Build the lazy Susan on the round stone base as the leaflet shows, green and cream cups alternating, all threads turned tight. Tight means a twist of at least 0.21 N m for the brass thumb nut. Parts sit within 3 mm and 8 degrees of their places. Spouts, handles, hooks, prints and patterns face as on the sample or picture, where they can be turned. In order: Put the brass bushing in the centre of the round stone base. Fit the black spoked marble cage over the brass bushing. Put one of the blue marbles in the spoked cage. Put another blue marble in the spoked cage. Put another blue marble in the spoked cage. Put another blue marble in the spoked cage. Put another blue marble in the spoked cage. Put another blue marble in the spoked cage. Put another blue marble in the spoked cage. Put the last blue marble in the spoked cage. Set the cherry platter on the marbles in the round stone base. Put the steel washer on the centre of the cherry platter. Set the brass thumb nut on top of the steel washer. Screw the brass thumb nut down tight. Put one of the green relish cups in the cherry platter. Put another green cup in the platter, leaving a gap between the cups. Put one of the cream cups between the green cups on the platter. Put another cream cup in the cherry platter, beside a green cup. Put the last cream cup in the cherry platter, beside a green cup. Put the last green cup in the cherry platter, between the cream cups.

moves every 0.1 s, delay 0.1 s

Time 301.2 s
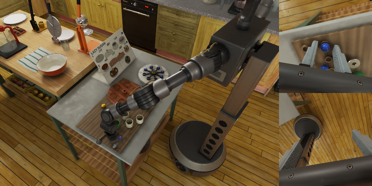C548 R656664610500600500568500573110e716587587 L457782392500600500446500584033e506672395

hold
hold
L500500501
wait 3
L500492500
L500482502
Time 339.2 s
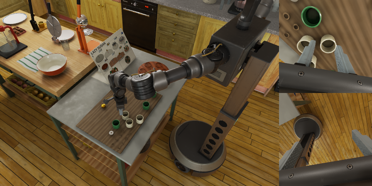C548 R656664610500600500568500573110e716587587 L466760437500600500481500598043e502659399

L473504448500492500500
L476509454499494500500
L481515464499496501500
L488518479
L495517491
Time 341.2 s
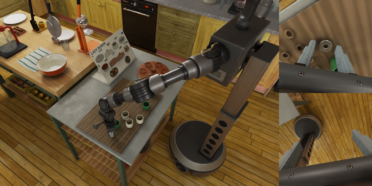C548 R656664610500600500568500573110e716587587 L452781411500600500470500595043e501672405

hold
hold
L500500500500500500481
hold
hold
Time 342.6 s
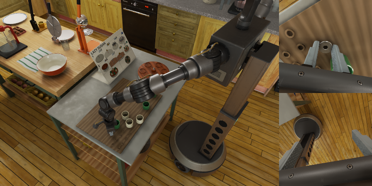C548 R656664610500600500568500573110e716587587 L452778411500600500469500595028e501670403

L521474540500503500500
L526483549500504499500
L528490554500505499500
L528493556500505500500e493494512
L530494557500505500500
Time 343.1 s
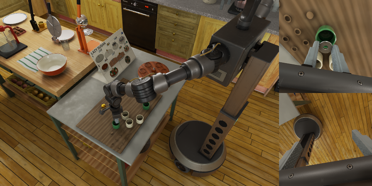C548 R656664610500600500568500573110e716587587 L462767430500600500474500597028e503664399

L530494556500504499500
L530494556501504499500
L529494556500505500500
L529494556500505500500
L529494556500505499500e487499540
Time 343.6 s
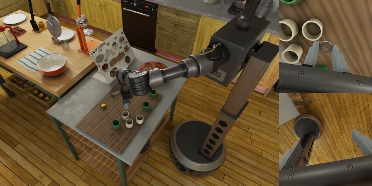C548 R656664610500600500568500573110e716587587 L477764457499600500482500598028e498663410

L529494556501504499500e488498543
L529494556500505500500
L529494555500505500500
L530494556500505500500
L529494555500504499500
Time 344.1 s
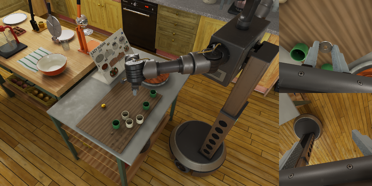C548 R656664610500600500568500573110e716587587 L491762484500600500490500599028e493662431

L529494556500504499500e500500556
L529494556500505500500e503499558
L529494556501505500500e506497558
L530494556501505500500
L529492556501504500500
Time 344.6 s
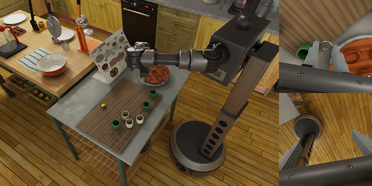C548 R656664610500600500568500573110e716587588 L505759511500600500498500600028e493663458

L529494555500504500500
L529495555500505500500
L529495555500505500500
L528496554500504500500
L524503545500503500500
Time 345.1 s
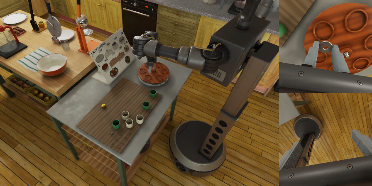C548 R656664610500600500568500573110e716587587 L520756538500600500505500600028e502663486

L519510535501502500500
L510515520
L503516508
L499511500
hold
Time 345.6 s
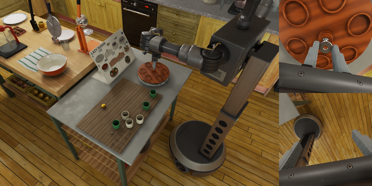C548 R656664610500600500568500573110e716587587 L528760553500600500508500600028e511667500

hold
L501500500
hold
hold
hold
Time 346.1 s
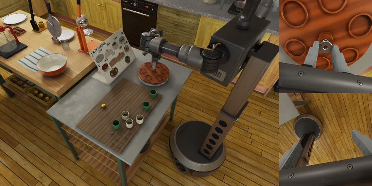C548 R656664610500600500568500573110e716587587 L528762553500600500508500600028e511668500

L499501499
L499503499
L500504500
L500505500
L500505500
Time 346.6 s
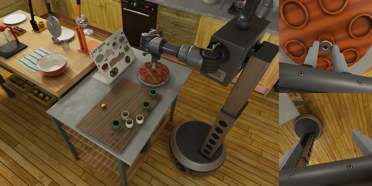C548 R656664610500600500568500573110e716587587 L527763553500600500508500600028e511668500

L500505499
L500504500e502499504
L500504500
L500504500
L500505500
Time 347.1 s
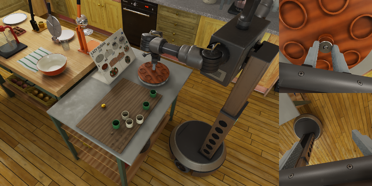C548 R656664610500600500568500573110e716587587 L527765553500600500508500600028e512669501

L500505500
L500505500500500500512
hold
hold
hold
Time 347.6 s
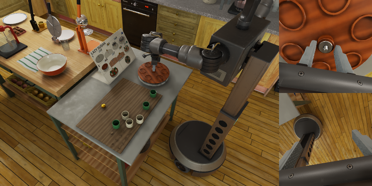C548 R656664610500600500568500573110e716587587 L527767553500600500508500600040e512670501

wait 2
L500492499
L499483499500500500504
L494473495500500501500
L488471488
L475477476500499502500
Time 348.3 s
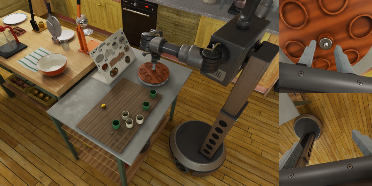C548 R656664610500600500568500573110e716587587 L527762552500600500508500600044e511667500

L464487467500498503500
L456497460500498504500
L455502458500498505500
L455504458500498505500
L457504459500498505500e484496462
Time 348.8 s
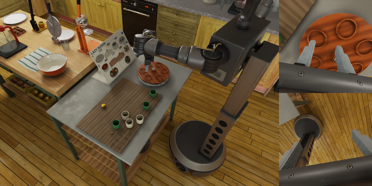C548 R656664610500600500568500573110e716587588 L510756537494600501506500600044e501661483

L457504459500498505500e486496462
L456504459500498505500e489497461
L455503459500498505500e490499460
L455504458500498505500e492500462
L456506458500498505500e494501464
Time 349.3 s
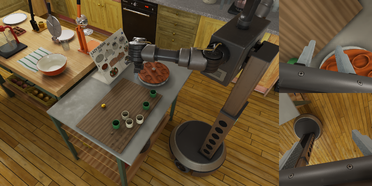C548 R656664610500600500568500573110e716587588 L488757517486599501502500600044e494660464

L455503459500498506500
L455504458500498506500
L456505458500498505500
L456503459500498505500
L456504458500498505500
